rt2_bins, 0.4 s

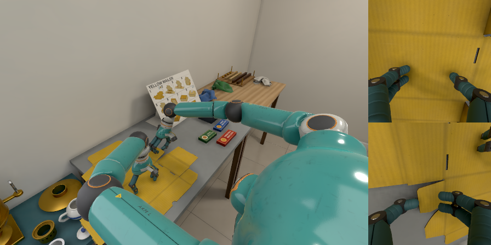R 653 -159 27, 11 31 -95, 0 95 31, 33, tips 0 -28 130, 12 23 130, -12 22 130. L 555 20 19, 0 -1 -100, 0 100 -1, 80, tips 0 49 146, 12 -46 146, -12 -50 146. Base. Camera 91 332 679, 53 -65 -54, -77 -64 2

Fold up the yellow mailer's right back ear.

0 128 114 121 119 127 128 203 128 130 127 128 128 128 128 128 128 128 128 128 128 128 128 70 128 129 128 128 127 128 128 129 128 128 128 128
